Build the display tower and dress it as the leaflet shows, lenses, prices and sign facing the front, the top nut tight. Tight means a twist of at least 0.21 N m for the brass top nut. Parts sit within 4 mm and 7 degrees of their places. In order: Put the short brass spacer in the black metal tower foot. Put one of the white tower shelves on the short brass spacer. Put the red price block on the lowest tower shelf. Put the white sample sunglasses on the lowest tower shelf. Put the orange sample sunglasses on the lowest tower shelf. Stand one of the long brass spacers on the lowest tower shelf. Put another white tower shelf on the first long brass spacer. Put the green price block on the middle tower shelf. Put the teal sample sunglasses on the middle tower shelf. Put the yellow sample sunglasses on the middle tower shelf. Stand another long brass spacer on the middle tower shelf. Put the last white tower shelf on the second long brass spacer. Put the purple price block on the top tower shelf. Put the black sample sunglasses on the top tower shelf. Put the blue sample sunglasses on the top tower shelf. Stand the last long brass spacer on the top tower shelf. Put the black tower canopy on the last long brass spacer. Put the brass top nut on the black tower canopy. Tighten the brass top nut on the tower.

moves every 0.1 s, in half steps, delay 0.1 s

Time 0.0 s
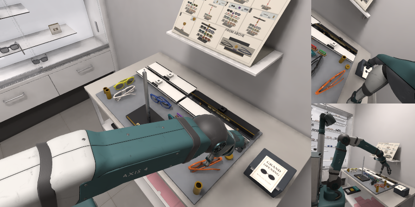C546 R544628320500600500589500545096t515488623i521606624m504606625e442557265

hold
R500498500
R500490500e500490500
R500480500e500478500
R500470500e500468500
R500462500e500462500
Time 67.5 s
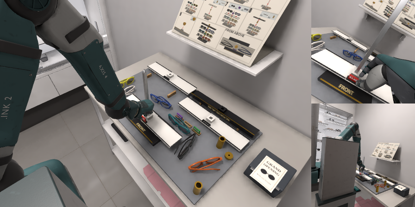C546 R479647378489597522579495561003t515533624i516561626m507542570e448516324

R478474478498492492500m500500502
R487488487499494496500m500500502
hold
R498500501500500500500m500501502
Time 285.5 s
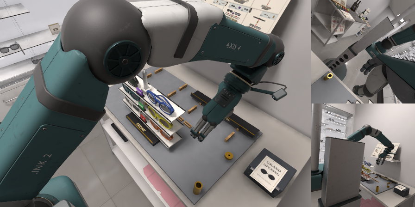C546 R529605326486599508424494436046t515516624i521577625m505578625e483525301

hold
R499504498506494500500
R497508499515486500500
R497514497525478498500
R496518495532468496500
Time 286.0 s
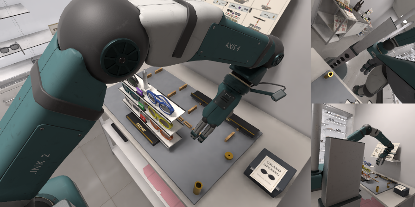C546 R529605326485598512427498432046t515516624i521577625m505578625e482524301

R494522496537460497500
R494526496538454494500
R494528496539452492500
R494528496539448490500
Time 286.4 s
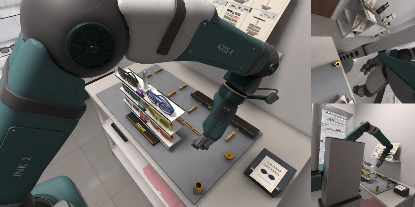C546 R528610326482593533449520416046t515516624i521577625m505578625e477518296

R495528497536446488500
R494528500534442487500
R494528500531440484500
R496530499530438482500
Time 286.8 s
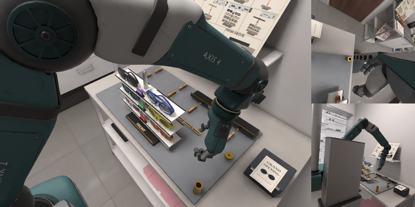C546 R527616326472583548488546412046t515516624i521577625m505578625e472513292

R496530499525436481500
R494530502522432478500
R494530502520430477500
R494528500517430474500
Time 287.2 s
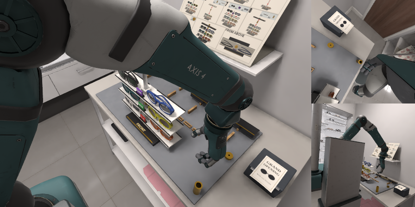C546 R525623325460578547535561429046t515516624i521577625m505578625e468511289

R496530499514428472500
R495530497509426470500
R496530495507426468500
R498530492502428466500
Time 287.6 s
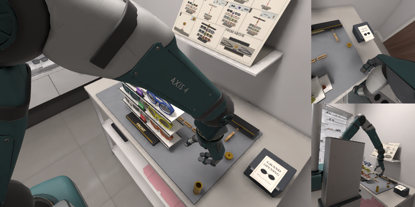C546 R524630325454583531577554466046t515516624i521577625m505578625e466509288

R499530490499428465500
R498530488494430462500
R498532486490430461500
R498532486487432458500
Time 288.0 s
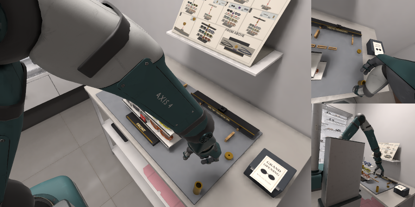C546 R524637322468594507594531514046t515516624i521577625m505578625e465509288

R497532484484434457500
R498532482479434454500
R498534480476438453500
R498536480475442454500
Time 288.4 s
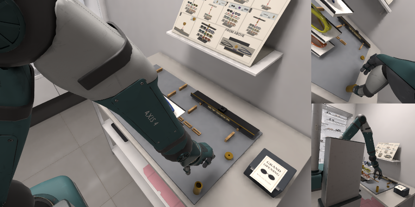C546 R525644317501599486582507557046t515516624i521577625m505578625e468510289

R499532477473450456500
R501528477474460460500
R501520483480472471500
R503514489488484481500
